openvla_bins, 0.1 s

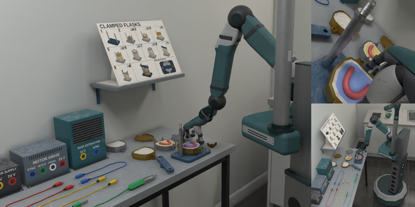R 163 184 1615, 1 98 21, -83 -10 55, 57, tips 15 -3 125, 16 94 126, 6 45 63. Base. Camera 615, -4 -97 -23

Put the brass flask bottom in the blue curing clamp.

128 130 128 128 128 128 112 128 128 128 128 128 128 128 128 128 128 128 128
